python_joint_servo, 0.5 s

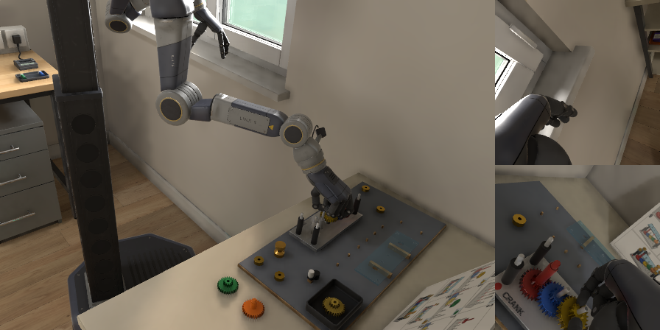R joints 35 8 10 78 -9 -50 13, 396 -516 46, 0 0 -100, 59 -81 0, 7, tips 17 31 106, 18 62 108, 6 44 64, -10 42 57, -22 42 52. L joints -92 -39 77 137 34 -93 20, 314 178 253, -16 6 -98, -93 34 17, 96, tips 15 12 123, 21 -106 124, 4 -106 125, -13 -107 122, -28 -104 102. Torso joints 733. Base. Camera -163 -1142 671, 39 76 -53, 91 -41 8
right.servo_j([0.606, 0.145, 0.176, 1.361, -0.156, -0.866, 0.218])
right.gripper.move(0.007)
right.move_thumb(0.017, 0.031, 0.106)
right.move_index(0.018, 0.062, 0.108)
right.move_middle(0.006, 0.044, 0.064)
right.move_ring(-0.010, 0.042, 0.057)
right.move_little(-0.022, 0.042, 0.052)
left.servo_j([-1.600, -0.677, 1.349, 2.388, 0.594, -1.622, 0.342])
left.gripper.move(0.096)
left.move_thumb(0.015, 0.012, 0.123)
left.move_index(0.021, -0.106, 0.124)
left.move_middle(0.004, -0.106, 0.125)
left.move_ring(-0.013, -0.107, 0.122)
left.move_little(-0.028, -0.104, 0.102)
torso.move(0.733)
base.move(0.000, 0.000, 0.000)

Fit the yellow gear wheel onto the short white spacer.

right.servo_j([0.606, 0.144, 0.176, 1.361, -0.156, -0.866, 0.219])
right.gripper.move(0.016)
right.move_thumb(0.017, 0.025, 0.106)
right.move_index(0.017, 0.068, 0.108)
right.move_middle(0.006, 0.045, 0.065)
